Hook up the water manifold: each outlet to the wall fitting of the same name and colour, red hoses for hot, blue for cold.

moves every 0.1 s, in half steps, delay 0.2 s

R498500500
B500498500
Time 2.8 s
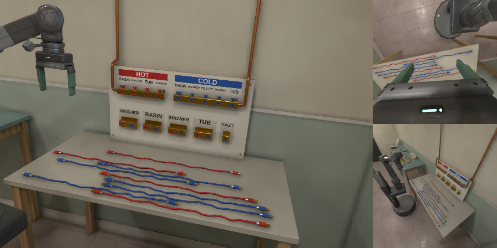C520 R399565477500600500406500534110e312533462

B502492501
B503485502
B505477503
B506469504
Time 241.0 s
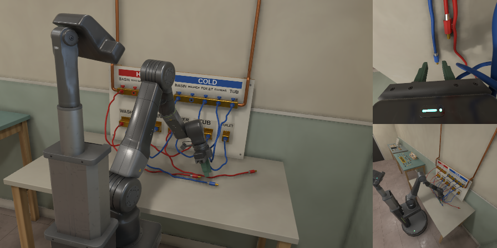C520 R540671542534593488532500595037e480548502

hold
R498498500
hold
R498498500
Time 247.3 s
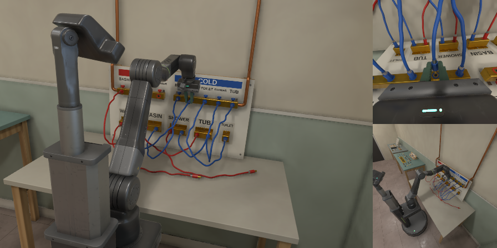C520 R512603612509593535403500523017e468549507

hold
hold
R500498496
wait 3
R500498500500498500500
R500498504
R503500508498498502500
R503500510
R503498508498500500500
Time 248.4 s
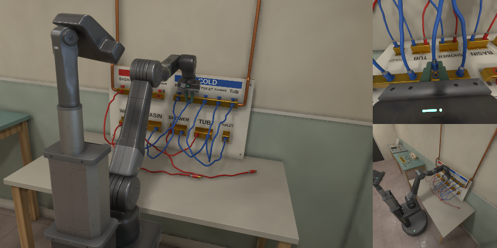C520 R513603612508593535402500522017e469549508

R500496506
R501496508
R503500510500498500500
R503500510
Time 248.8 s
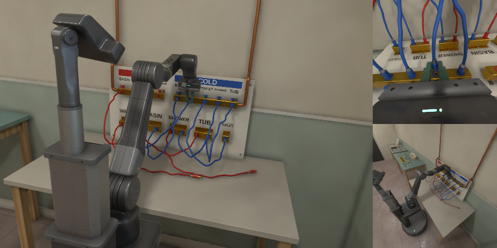C520 R513603614507594534402500521017e469551511

R503498508
R500496506
R501498508
R501498510
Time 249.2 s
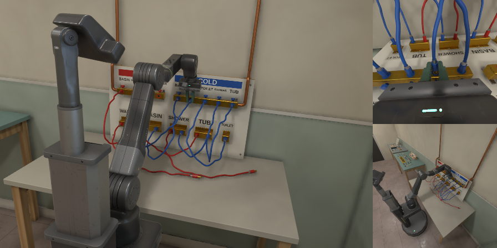C520 R514603617507594534402500521017e470553513

R503498512
R503500512
R503500512
R503502514
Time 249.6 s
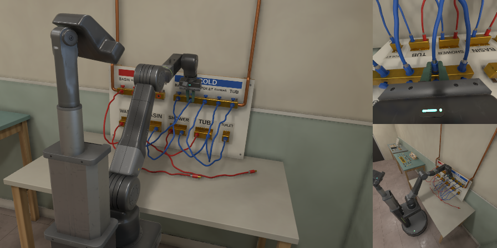C520 R514603619507594533402500521017e471555516

R503502516
R503504520
R505504522
R505506522504500500500
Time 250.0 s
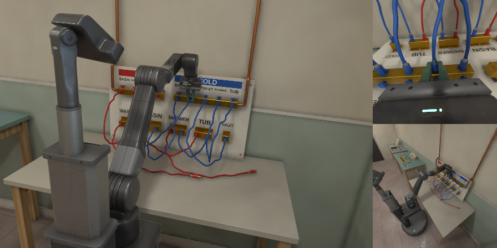C520 R514603620507594532402500521017e471556518

R506506526
R506506530
R508506534508500497500
R502504506500500500500
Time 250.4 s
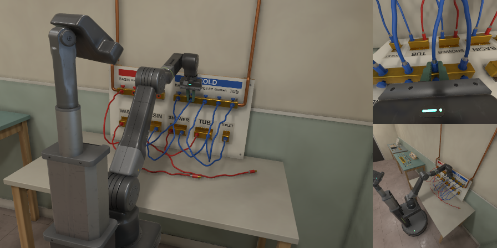C520 R515603620507595531402500521017e472558520

hold
hold
hold
hold
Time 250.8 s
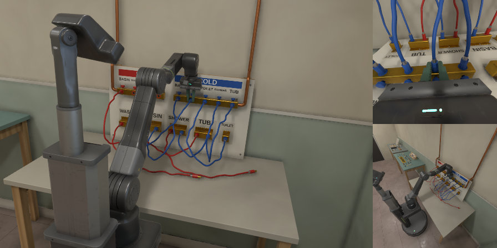C520 R515603621506595530402500521017e472558520

hold
hold
R500504504500500500500
R500504502
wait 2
R500500498500500500520
R500498494
R500496494
